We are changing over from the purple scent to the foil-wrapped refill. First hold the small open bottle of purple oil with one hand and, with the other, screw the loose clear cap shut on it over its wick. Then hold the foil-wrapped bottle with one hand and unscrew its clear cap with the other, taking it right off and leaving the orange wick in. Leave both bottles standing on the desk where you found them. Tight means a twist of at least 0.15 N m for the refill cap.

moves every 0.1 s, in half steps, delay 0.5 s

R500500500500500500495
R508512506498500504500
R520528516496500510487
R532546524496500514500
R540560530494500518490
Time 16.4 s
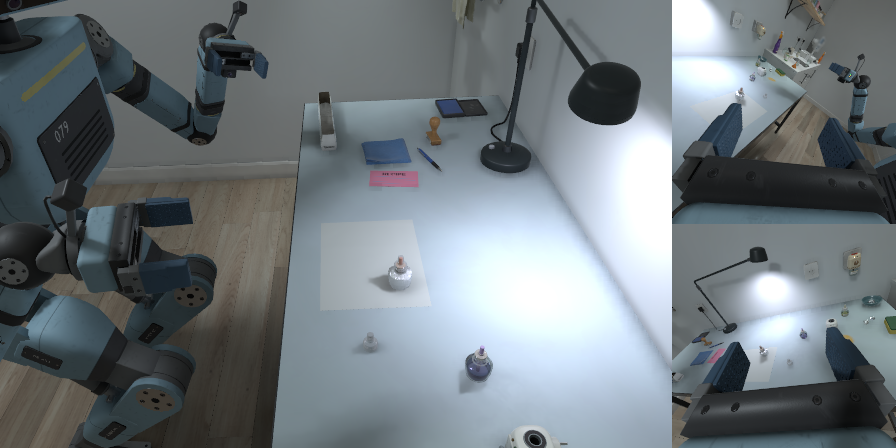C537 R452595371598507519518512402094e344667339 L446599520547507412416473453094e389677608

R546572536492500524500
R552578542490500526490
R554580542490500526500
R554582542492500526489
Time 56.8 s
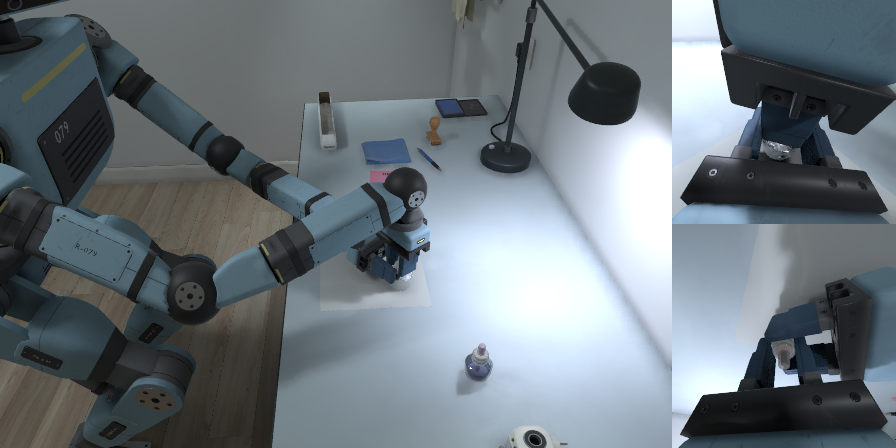C537 R525672440500600500442500582025e436646400 L526674439569515429428500431044e422664542

R500500500500462500500
R500500500500458500500
R500500500500468500500
R500500500500478500510
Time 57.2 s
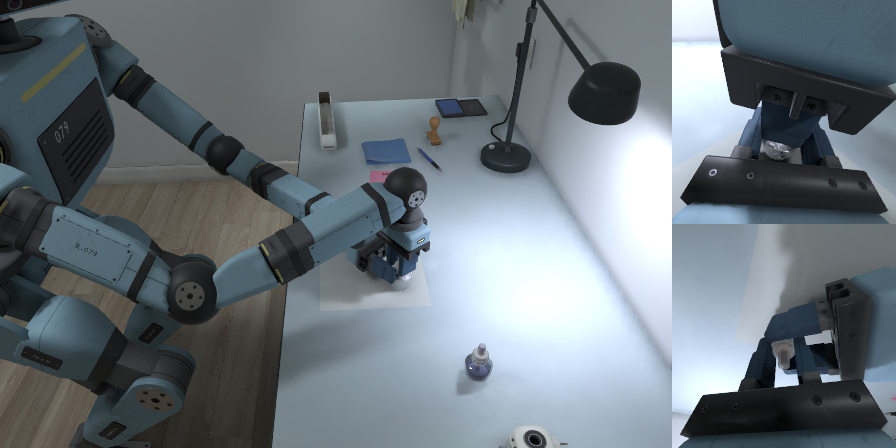C537 R525672440500600500442500582025e436646400 L526674439569516429428500431044e422664542

R500500500500488500504
R500500500500498500505
R500500500500516500500
R500500500500530500500
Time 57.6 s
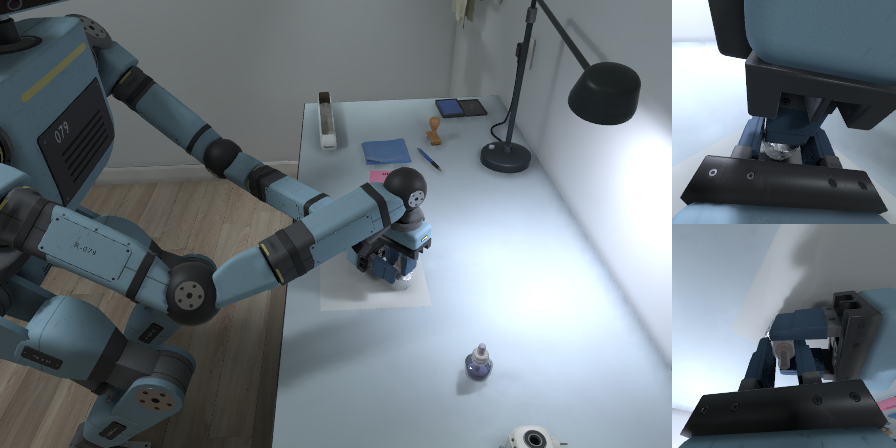C537 R525672440500600500425500566025e436645398 L526674439570515430429500429044e421665540

R500494500500524500500
R500488500500512500500
R500482500500510500500
R500482500500512500497
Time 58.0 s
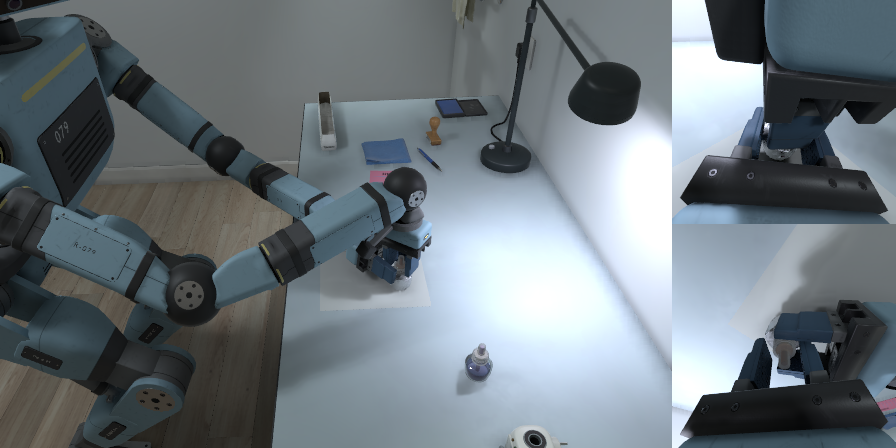C537 R525672440500600500419500559035e436644398 L526674439569515429428500430044e422664542

R500486500500514500500
R500494500500516500500
R500498500500510500500
hold
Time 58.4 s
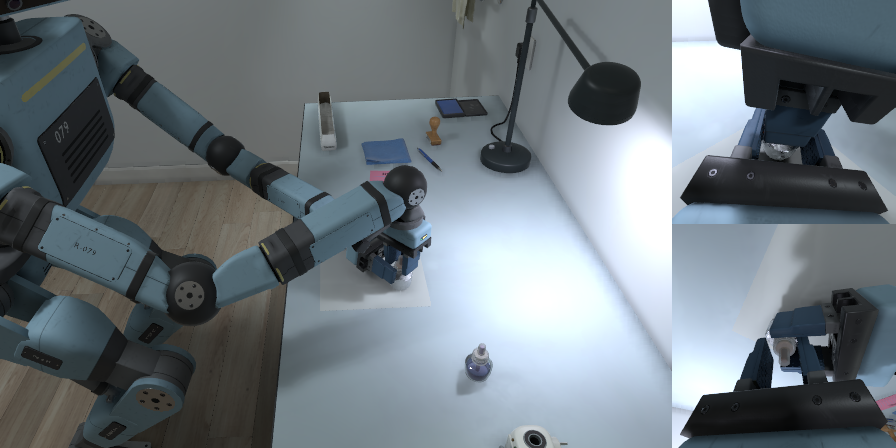C537 R525671440500600500430500572032e436645398 L526674439569515429428500431044e422664542

hold
R500500500500500500471
hold
hold
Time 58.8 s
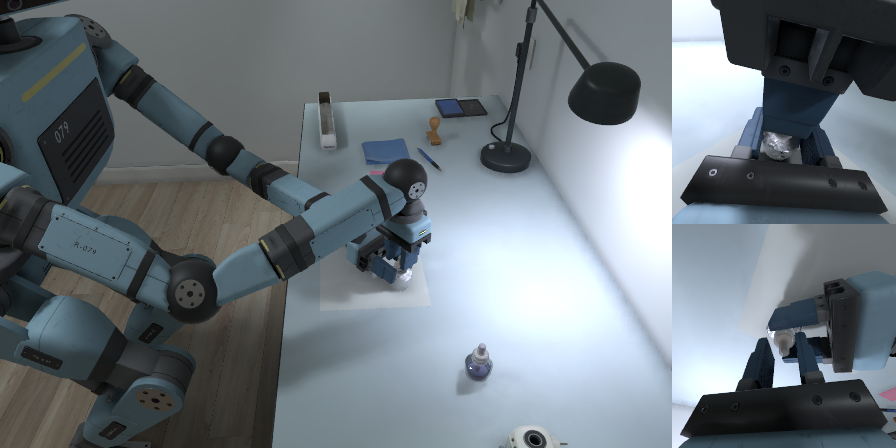C537 R525668440500600500439500579029e436644399 L526674439569515429428500431044e422664542

hold
hold
hold
R500500500500484500500
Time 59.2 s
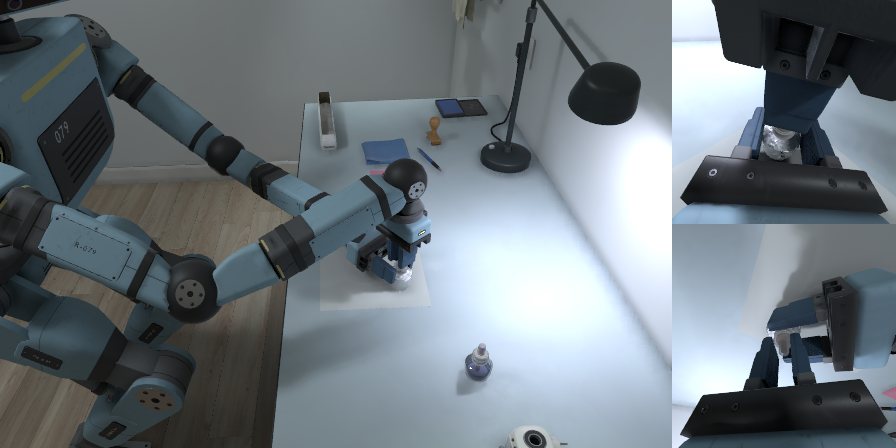C537 R525668440500600500440500580011e436644399 L526674439569515429428500431044e422664542

R500500500500466500500
R500500498500448500500
R500500500500432500500e502492492
R500500500500412500500
R500500500500398500500
